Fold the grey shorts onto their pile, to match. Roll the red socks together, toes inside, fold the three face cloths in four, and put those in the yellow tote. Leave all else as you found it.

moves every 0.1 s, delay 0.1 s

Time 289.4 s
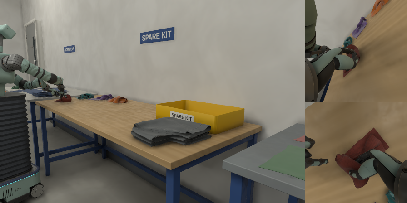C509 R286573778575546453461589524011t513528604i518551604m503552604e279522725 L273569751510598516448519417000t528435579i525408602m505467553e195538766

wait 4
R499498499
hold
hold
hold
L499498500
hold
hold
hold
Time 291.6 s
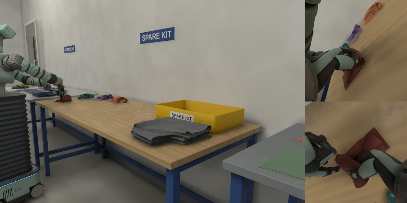C509 R287573778576546453461589524011t513528604i518551604m503552604e279522725 L274570762514598513429519432000t528435579i525408602m505467553e191529784

L492510507
L493511506
L494511505i499500500
L494510503
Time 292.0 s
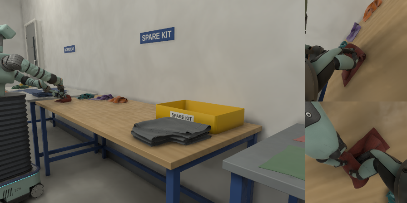C509 R286574778576546453461589524011t514528603i518552605m503551604e279522725 L271575765514598513428519433000t528435579i526408602m505467553e187530787

L495508502
L496506502i497501500
hold
Rt499508498 Li496503501
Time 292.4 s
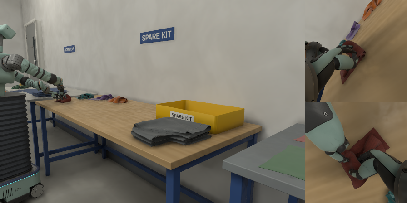C509 R286574778576546453461589525011t515529603i518555605m503551604e279522725 L269577765515598513428520434000t528435579i527406601m505467553e185531788

L499501501i495503502
Li495504502
Li494504502
Li495505502
R500496499t498504498i500493498m500501500 Li495505502
R499495499t498496500i500499499m500505501 Li495505502
R499494500500500501500t497491501i500503500m500507501 Li495505502
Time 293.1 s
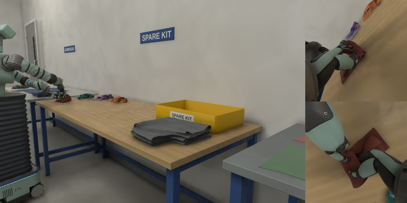C509 R286573778576546453461589525011t515529604i518556605m503551604e279522725 L269577765515598513428520434000t528435579i525406601m505467553e185531788

R499494500t497491501m500507501 Li496505502
R499494500t497492501
R499495500t498494500m500502500
Rt499498500 Li499503501
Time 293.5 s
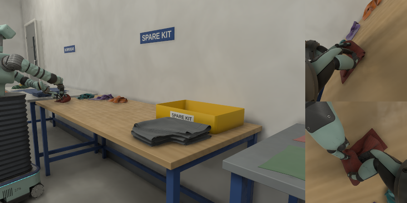C509 R286572778575547453461588525028t513520604i517562606m503559605e279521725 L269578765515598513428520433000t528435579i522409603m505467553e185531788

Rt500501500i500496499
Ri501495499 Li500502500
Rt501504499i500495499m500499500
Rt501509498i500493498m500498499 Li500501500
Rt501512497i500490498m500496499 Li500501500
hold
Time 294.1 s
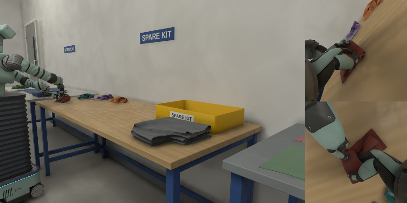C509 R286572779575546453461589525025t513522604i517561605m503559605e279521726 L269578765515598513428520433000t528435579i523409602m505467553e185531788

Li500500501
Rt500503500i500494499 Li500499500
Rt500500501i500496500
Rt500499501i500497500m500500501
Li500499500
Rt500499500
hold
R498497500501500501500t500499500
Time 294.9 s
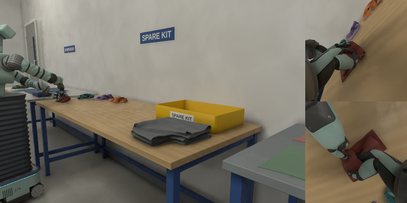C509 R286572779575546453461589525019t513525604i517558606m503556605e279521726 L269578765515598513428520433000t528435579i524409602m505467553e185531788

R495494502502500504500t500494501i500502500m500505501 Li500499500
R492490504504500507500t500485501i500511500m500514501
R490486507506500510500t500481500i500516500m500518500
R490484507508500513500t500484500i501515500 Li499500499
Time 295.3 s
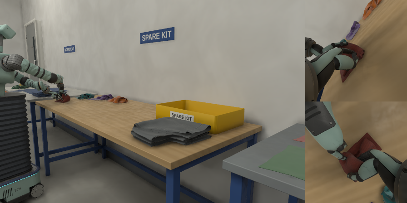C509 R284569781571554456454584529036t513516605i517565606m503564606e280520725 L269578766515598513428520433000t528435579i524407602m505467553e185531788

R494485504509500514500i501511499m500508499
R499487500509500514500i500504500
R502488499509500514500i500499500
R503488499508500514500i500498500 Li500501501
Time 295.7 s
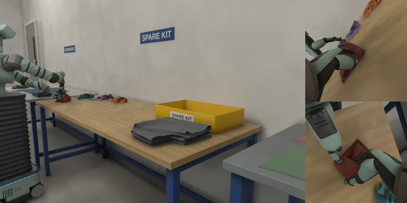C509 R281564783558573464438568539061t513503605i518578605m503575605e285520721 L269578766514598513428519433000t528435579i524407601m505467553e185531788

R503490499508500514500
R503492499509500514500
R503494499509501514500 Li500502501
R504496499509501514500
